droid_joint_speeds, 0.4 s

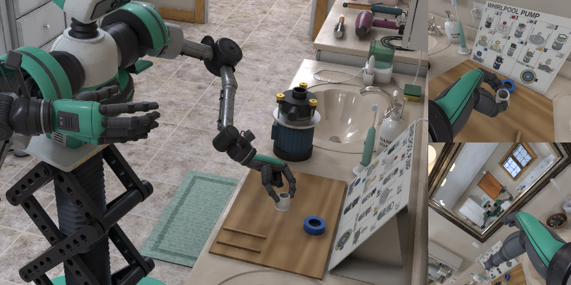R joints 21 52 40 117 -80 67 -111, 426 -334 585, 31 95 -4, 95 -31 6, 96, tips 15 -12 123, 21 106 124, 4 106 125, -13 107 122, -28 104 102. L joints 59 56 -89 115 0 -70 156, 531 189 99, 60 -38 -71, -55 -84 -1, 26, tips 15 -26 124, 24 -67 125, 7 -66 125, -10 -42 56, -22 -41 51. Torso joints 282. Base. Camera 1015 -1106 1077, -41 75 -51, 87 50 4

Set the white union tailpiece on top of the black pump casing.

[0.00, 0.00, 0.00, 0.00, 0.00, 0.00, 0.00, 0.00, 0.000, 0.000, 0.000, 0.000, 0.000, 0.000, 0.000, 0.000, 0.000, 0.000, 0.000, 0.000, 0.000, 0.000, 0.000, 0.17, 0.36, 0.02, 0.32, 0.25, -0.12, -0.03, 0.89, 0.000, 0.000, 0.000, 0.000, 0.000, 0.000, 0.000, 0.000, 0.000, 0.000, 0.000, 0.000, 0.000, 0.000, 0.000, -0.001, 0.000, 0.000, 0.000]
